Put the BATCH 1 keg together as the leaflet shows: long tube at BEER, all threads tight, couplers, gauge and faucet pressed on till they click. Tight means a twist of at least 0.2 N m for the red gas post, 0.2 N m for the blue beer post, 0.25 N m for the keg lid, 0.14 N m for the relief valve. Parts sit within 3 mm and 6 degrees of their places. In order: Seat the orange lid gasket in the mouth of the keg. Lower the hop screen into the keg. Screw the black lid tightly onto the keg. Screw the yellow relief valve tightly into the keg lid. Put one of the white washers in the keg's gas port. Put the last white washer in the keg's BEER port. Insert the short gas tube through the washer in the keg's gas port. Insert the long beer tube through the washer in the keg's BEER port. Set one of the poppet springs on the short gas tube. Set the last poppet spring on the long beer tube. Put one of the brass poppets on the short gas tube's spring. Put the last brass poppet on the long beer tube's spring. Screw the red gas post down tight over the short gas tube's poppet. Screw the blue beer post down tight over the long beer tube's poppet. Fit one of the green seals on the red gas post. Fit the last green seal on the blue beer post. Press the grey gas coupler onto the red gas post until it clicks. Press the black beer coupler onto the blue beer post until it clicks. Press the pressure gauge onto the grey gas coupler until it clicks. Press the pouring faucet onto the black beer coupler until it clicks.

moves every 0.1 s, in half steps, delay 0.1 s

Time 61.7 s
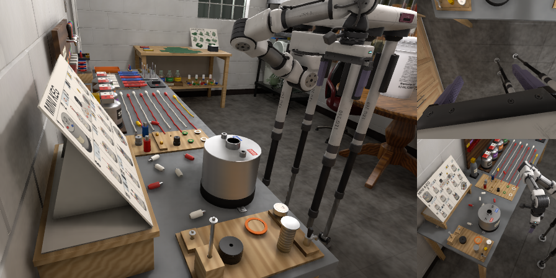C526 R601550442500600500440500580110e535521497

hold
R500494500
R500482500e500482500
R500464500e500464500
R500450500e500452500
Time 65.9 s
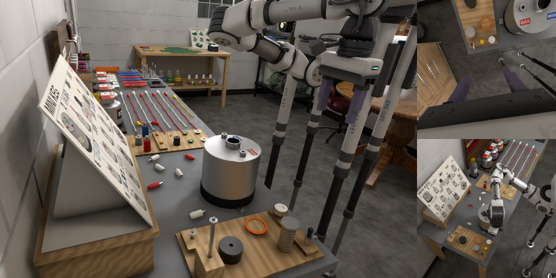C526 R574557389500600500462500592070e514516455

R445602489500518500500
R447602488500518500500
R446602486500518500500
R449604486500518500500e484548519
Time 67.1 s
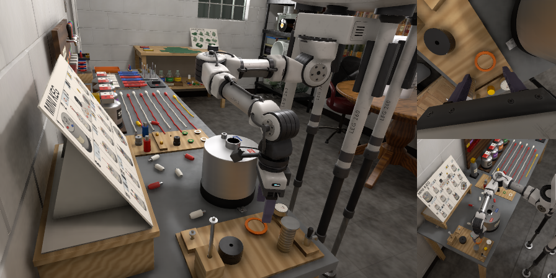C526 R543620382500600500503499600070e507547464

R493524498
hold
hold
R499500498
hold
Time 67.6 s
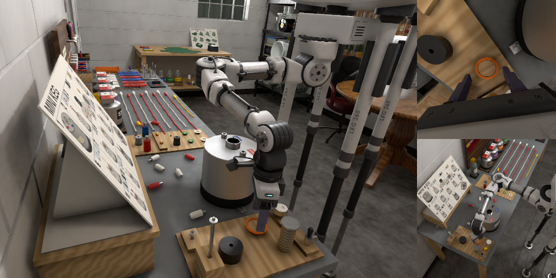C526 R543623382500600500505500600070e507549464

R500500500
hold
hold
R498510501
R498520504500500500496
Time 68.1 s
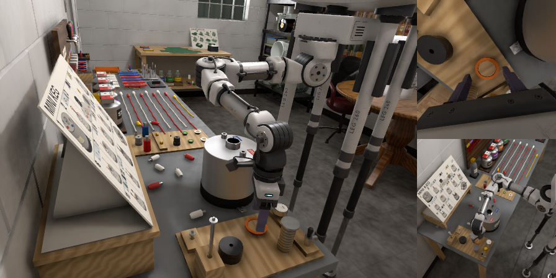C526 R542624382500600500505500600070e507550464

R498528504
R500526503e502510499
R500522500e502506496
R502516499e502506496
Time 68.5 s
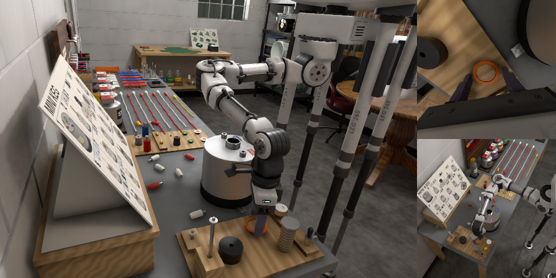C526 R542629383500600500505500600066e507552464

R500510500e500504500
hold
hold
R500498500500500500460
R500500500500500500460
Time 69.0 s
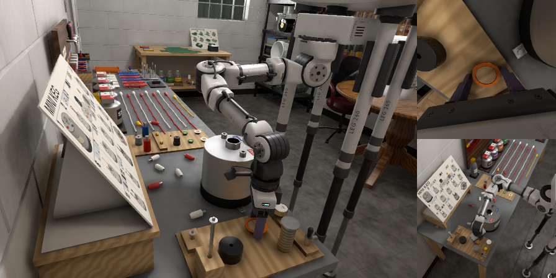C526 R542630383500600500505500600066e507552464

R500500500500500500460
hold
R500500500500500500490
R502500499500500500490
R502500499500500500490
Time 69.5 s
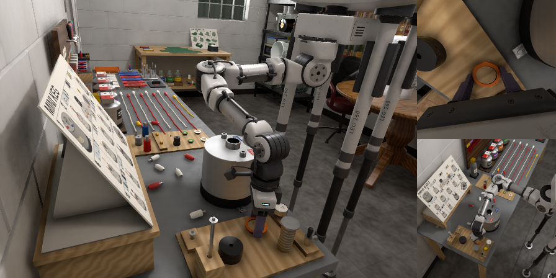C526 R542630383500600500505500600058e507552464

R500500500
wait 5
R500494500
R500488500
hold
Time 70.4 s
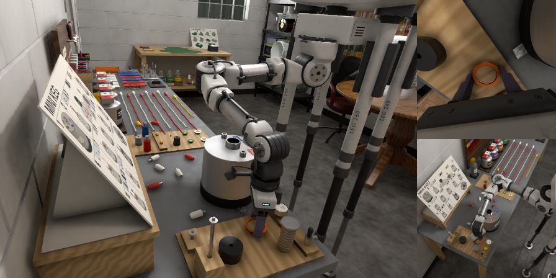C526 R542630383500600500505500600054e507552464

R500494500500500500490
R500502500502500499460
R500502500502500499460
R500500500500500500460
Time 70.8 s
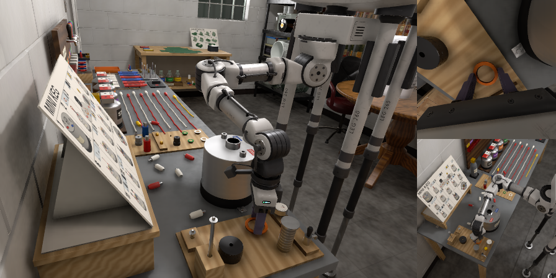C526 R542629383500600500505500600048e507552464

R500500500500500500460
R500500500500500500473
hold
hold
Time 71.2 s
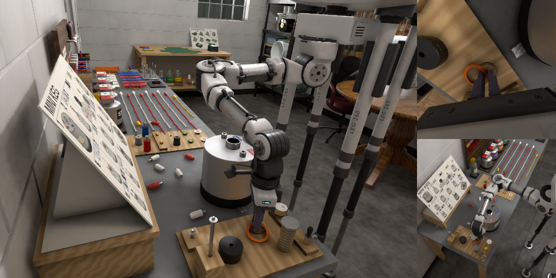C526 R542629383500600500505500600009e507552464

hold
hold
hold
hold
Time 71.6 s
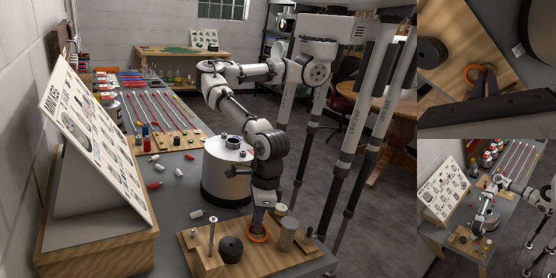C526 R542629383500600500505500600008e507552464

hold
R500490500
R500482500
R500478500
R500480500
